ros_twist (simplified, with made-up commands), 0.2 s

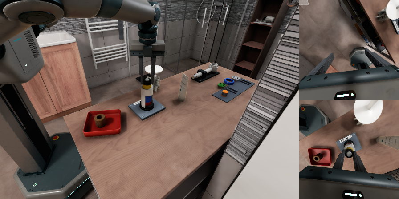R 669 -206 159, 0 0 -100, 100 -9 0, 32. L 563 216 252, 0 0 -100, 0 -100 0, 128. Camera 593 -798 491, 12 80 -59, 99 -14 2

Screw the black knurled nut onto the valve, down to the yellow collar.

right_twist: {linear: {x: 0.000, y: 0.000, z: 0.000}, angular: {x: 0.00, y: 0.00, z: -0.94}}
right_gripper: {position: 0.020}
left_twist: {linear: {x: 0.000, y: 0.000, z: 0.000}, angular: {x: 0.00, y: 0.00, z: 0.00}}
left_gripper: {position: 0.128}
